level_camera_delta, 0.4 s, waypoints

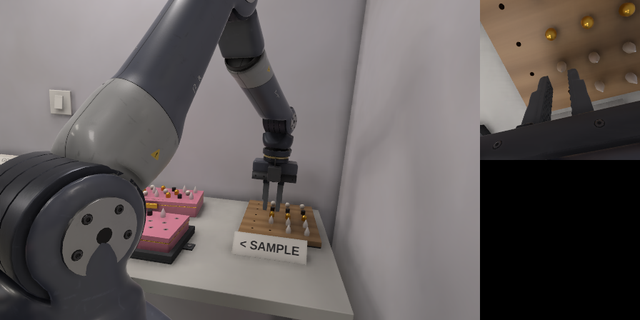R 99 248 669, 0 100 1, 99 0 -17, 21. Base. Camera 1174, 1 19 98, 100 -6 0

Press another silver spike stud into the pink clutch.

R505507501500500500500 B501500500
